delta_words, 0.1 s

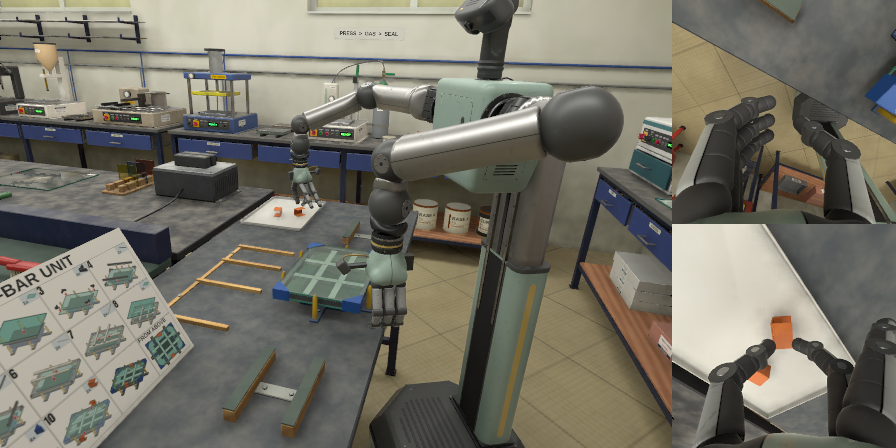R -129 532 1633, 0 100 0, 66 0 -75, 18, tips 0 -19 145, 23 98 133, 0 17 147, -23 103 129. L 106 466 715, 1 100 -1, -15 1 99, 20, tips 0 20 145, 23 -18 147, 0 -18 147, -23 -18 147. Base. Camera 1456, 1 36 93, 100 -3 0

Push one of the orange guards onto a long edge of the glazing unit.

R down 7 away 1 tipaway 0 close 1t500499500i500505496m500500500r500500500 L right 0t500500500i500500500m500500500r500500500 B500500500
